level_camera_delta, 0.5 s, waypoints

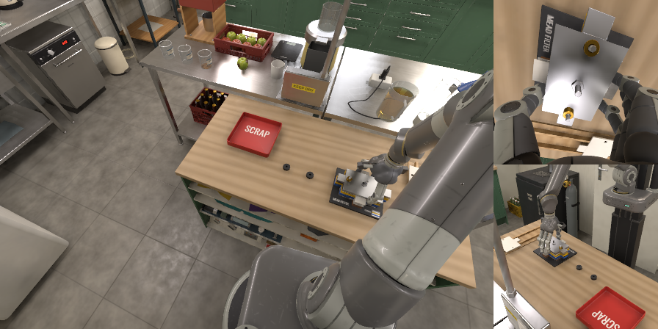R 496 796 422, 0 100 1, 16 -1 99, 138, tips 0 -66 179, 30 70 178, 0 95 176, -30 55 179. Base. Camera 1729, 0 83 55, 100 0 0

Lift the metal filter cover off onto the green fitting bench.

R496442500499500500485t500527500i500481501m500500500r500481499 B500500500
